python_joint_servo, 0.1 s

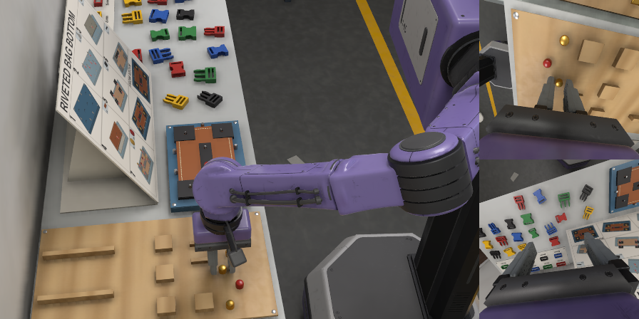R joints 141 12 12 71 7 -86 32, 597 -266 1104, 0 0 -100, 0 100 0, 94. L joints 116 56 40 98 82 72 107, 504 341 876, 0 0 -100, 100 7 0, 22. Torso joints 770. Base. Camera 510 1043 1848, -3 -70 -71, -100 4 1
right.servo_j([2.459, 0.208, 0.209, 1.242, 0.127, -1.495, 0.566])
right.gripper.move(0.094)
left.servo_j([2.023, 0.972, 0.694, 1.706, 1.436, 1.250, 1.864])
left.gripper.move(0.022)
torso.move(0.770)
base.move(0.000, 0.000, 0.000)

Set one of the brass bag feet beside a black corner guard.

right.servo_j([2.462, 0.209, 0.209, 1.245, 0.127, -1.493, 0.566])
left.servo_j([2.011, 0.972, 0.695, 1.707, 1.432, 1.235, 1.873])
